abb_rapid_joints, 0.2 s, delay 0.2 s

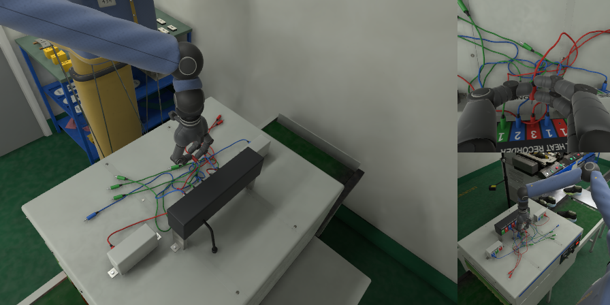R joints 114 34 -123 95 -66 24 60, 817 -214 127, -7 10 -99, 2 99 10, 2, tips 0 -14 160, 15 9 161, -15 12 161. Torso joints 933. Base. Camera 1302 -660 887, -40 54 -74, 73 68 9
MoveAbsJ [113.7,33.8,-122.8,94.6,-66.3,23.8,60.5], vmax, fine, tool0;
g_MoveTo 1.7;
Set_thumb [0.0,-13.6,159.5];
Set_index [15.2,9.4,160.8];
Set_middle [-15.2,11.9,161.1];
Set_torso [933.0];
Set_base [0.0,0.0,0.0];

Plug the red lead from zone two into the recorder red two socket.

MoveAbsJ [114.6,41.8,-124.4,91.8,-63.5,27.3,47.9], vmax, fine, tool0;
g_MoveTo 0.0;
Set_thumb [0.0,6.9,145.2];
Set_index [15.2,-6.6,150.3];
Set_middle [-15.2,-7.1,150.0];
Set_base [-0.1,0.0,0.0];
